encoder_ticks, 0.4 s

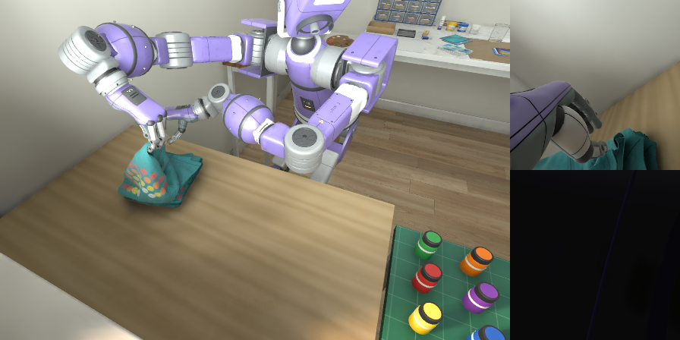R joints 136 17 -75 39 118 -101 -72, 614 -88 1008, 0 -2 -100, -25 97 -2, 0, tips 14 33 124, 21 48 125, 5 49 127, -13 48 122. L joints 111 3 -86 105 15 -64 56, 501 -240 887, 48 -25 -84, -50 71 -49, 20, tips 15 -29 124, 21 -64 125, 4 -65 125, -13 -65 121. Torso joints 284. Base. Camera 897 420 1404, -58 -45 -67, -61 79 -1
3593,2242,1198,2494,3394,896,1227,0,14,33,124,21,48,125,5,49,127,-13,48,122,3308,2080,1070,3246,2221,1316,2688,20,15,-29,124,21,-64,125,4,-65,125,-13,-65,121,284,0,0,2048

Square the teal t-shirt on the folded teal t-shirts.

3594,2242,1198,2494,3394,895,1228,0,20,69,108,18,29,115,5,37,120,-13,48,122,3338,2106,1097,3328,2307,1234,2696,20,15,-29,124,21,-65,125,4,-65,125,-13,-65,122,283,0,0,2048
